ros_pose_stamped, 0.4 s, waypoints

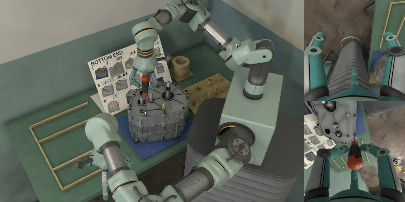R 433 -35 372, 0 -1 -100, -3 100 -1, 35, tips 0 -25 146, 23 11 146, -22 14 146. L 409 369 312, 0 0 -100, 98 -19 0, 142, tips 0 82 146, 71 -41 147, -71 -41 147. Base. Camera 53 927 1295, 24 -67 -70, -94 -35 0
right_pose: {position: {x: 0.4330, y: -0.0348, z: 0.3724}, orientation: {x: -0.017, y: 1.000, z: -0.003, w: 0.001}}
right_gripper: {position: 0.0348}
right_thumb: {thumb_x: 0.0000, thumb_y: -0.0246, thumb_z: 0.1456}
right_index: {index_x: 0.0230, index_y: 0.0110, index_z: 0.1461}
right_middle: {middle_x: -0.0223, middle_y: 0.0136, middle_z: 0.1463}
left_pose: {position: {x: 0.4088, y: 0.3693, z: 0.3119}, orientation: {x: 0.772, y: 0.636, z: 0.000, w: 0.003}}
left_gripper: {position: 0.1421}
left_thumb: {thumb_x: 0.0000, thumb_y: 0.0817, thumb_z: 0.1464}
left_index: {index_x: 0.0706, index_y: -0.0409, index_z: 0.1468}
left_middle: {middle_x: -0.0714, middle_y: -0.0413, middle_z: 0.1468}
base: {forward: 0.0000, left: 0.0000, turn_left: 0.000}

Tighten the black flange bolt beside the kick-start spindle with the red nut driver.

right_pose: {position: {x: 0.4333, y: -0.0332, z: 0.3701}, orientation: {x: -0.194, y: 0.981, z: -0.003, w: 0.000}}
right_gripper: {position: 0.0367}
right_thumb: {thumb_x: 0.0000, thumb_y: -0.0266, thumb_z: 0.1466}
right_index: {index_x: 0.0233, index_y: 0.0122, index_z: 0.1461}
right_middle: {middle_x: -0.0225, middle_y: 0.0136, middle_z: 0.1463}
left_pose: {position: {x: 0.4088, y: 0.3693, z: 0.3120}, orientation: {x: 0.772, y: 0.636, z: 0.000, w: 0.003}}
left_thumb: {thumb_x: 0.0000, thumb_y: 0.0817, thumb_z: 0.1468}
left_index: {index_x: 0.0705, index_y: -0.0408, index_z: 0.1468}
left_middle: {middle_x: -0.0711, middle_y: -0.0408, middle_z: 0.1467}
base: {forward: 0.0000, left: -0.0001, turn_left: 0.000}
